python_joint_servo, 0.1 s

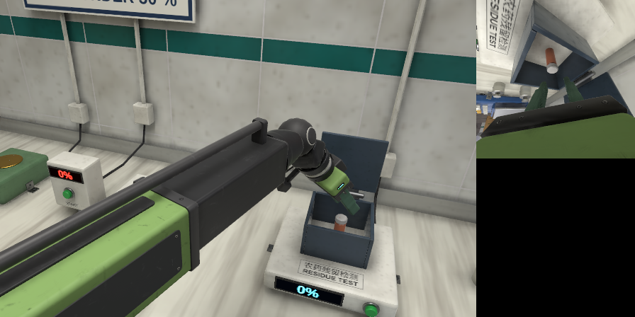R joints 63 203 -21 -55 34, 377 -809 172, 0 -64 -77, 100 0 0, 41. Torso joints 668. Camera -127 -260 651, 78 -41 -47, -45 -89 3
arm.servo_j([1.101, 0.203, -0.363, -0.959, 0.588])
arm.gripper.move(0.041)
torso.move(0.668)

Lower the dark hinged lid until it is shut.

arm.servo_j([1.101, 0.203, -0.365, -0.958, 0.589])
torso.move(0.696)
